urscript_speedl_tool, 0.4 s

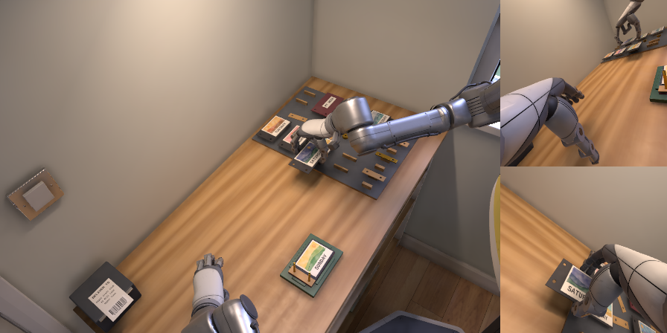R 105 858 791, -2 100 2, -79 -3 62, 66, tips 12 9 134, 26 92 135, 7 92 136, -10 45 63. L -144 889 401, 6 94 33, 24 31 -92, 104, tips 9 10 133, 25 -112 135, 6 -113 135, -11 -113 131. Base. Camera 956, -6 75 66, 100 9 0

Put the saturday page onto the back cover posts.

speedl(in_tool([0.189, -0.132, -0.011, -0.01, -0.01, -0.02]), a=5) # right
rq_move(128) # right
set_thumb([0.000, 0.000, 0.000]) # right
set_index([0.000, 0.000, 0.000]) # right
set_middle([0.000, 0.000, 0.000]) # right
set_ring([0.000, 0.000, 0.000]) # right
speedl(in_tool([0.000, 0.001, 0.000, 0.00, 0.00, 0.00]), a=5) # left
rq_move(0) # left
set_thumb([0.000, 0.000, 0.000]) # left
set_index([0.000, 0.000, 0.000]) # left
set_middle([0.000, 0.000, 0.000]) # left
set_ring([0.000, 0.000, 0.000]) # left
set_base([0.000, 0.000, 0.000])
